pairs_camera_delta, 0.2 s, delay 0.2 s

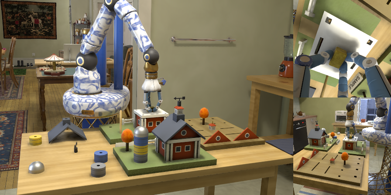R 24 53 1559, 1 97 24, 30 23 -93, 20, tips 0 -28 147, 12 7 147, -9 8 146. Base. Camera 488, 2 -98 -21

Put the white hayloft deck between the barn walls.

position x=+0 y=+3 z=-1 rotation rx=+0.0 ry=+0.0 rz=-0.1 grip=-15 thumb thumb_x=+0 thumb_y=+14 thumb_z=-6 index index_x=-2 index_y=-8 index_z=-3 middle middle_x=+1 middle_y=-9 middle_z=-2 | base forward=+0 left=+0 turn_left=+0.0
